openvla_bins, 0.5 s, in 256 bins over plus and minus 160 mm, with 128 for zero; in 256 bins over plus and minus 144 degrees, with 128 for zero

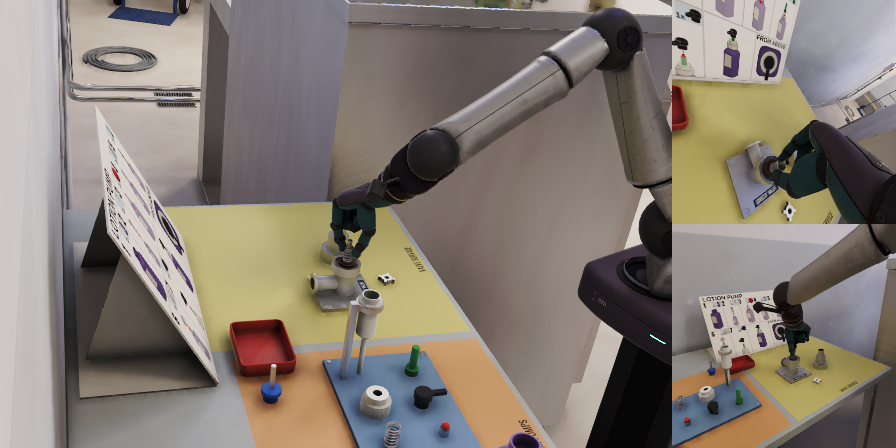R 23 39 1444, -12 87 48, -79 -37 49, 4, tips 15 32 124, 16 59 125, 6 44 67, -10 40 59, -21 39 53. Base. Camera 821, 11 -87 -48

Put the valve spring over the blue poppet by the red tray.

123 103 85 128 126 127 0 128 128 128 128 128 128 128 129 126 127 129 127 128 129 127 128 128 128
